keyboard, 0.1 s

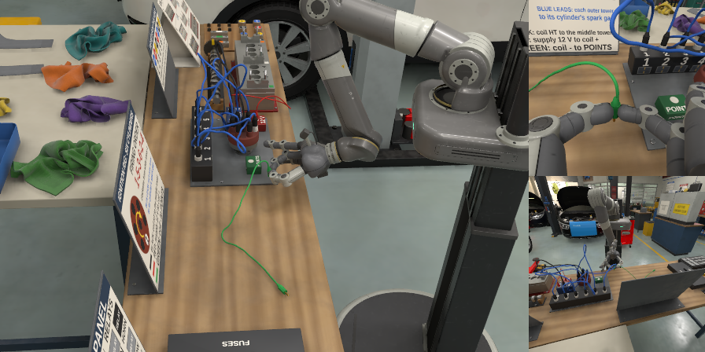R 54 1082 1480, -91 41 6, 7 -1 100, 4, tips 0 -17 159, 30 102 174, 0 11 161, -30 95 176. Base. Camera 1171, 2 60 80, 100 -3 0

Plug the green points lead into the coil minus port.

> a4 w12 e3 j2 x4
